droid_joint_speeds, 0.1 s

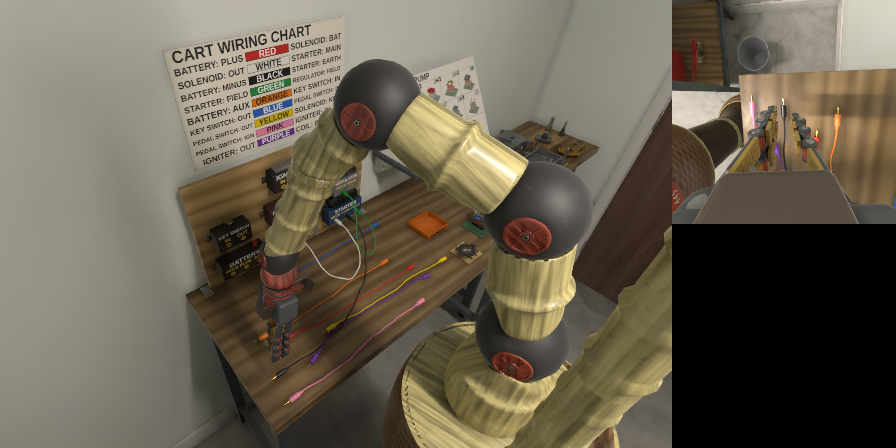R joints -8 13 46 99 28 26 -97, 476 123 989, -5 20 -98, 98 -18 -8, 21. Torso joints 401. Camera 45 434 1833, 47 -59 -65, -78 -63 1

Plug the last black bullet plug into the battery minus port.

[0.02, 0.12, 0.15, -0.11, 0.16, -0.13, -0.19, 0.84, 0.000]
